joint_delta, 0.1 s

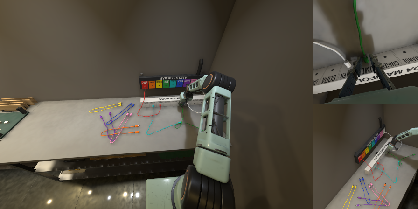R joints 26 64 17 72 -17 24 -7, 724 -165 48, 39 0 -92, -1 100 0, 30. Torso joints 416. Base. Head -4 44. Camera 2 129 757, 72 -5 -69, -7 -100 0

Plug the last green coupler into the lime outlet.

R491459480546510482537500 B500500500 E501501
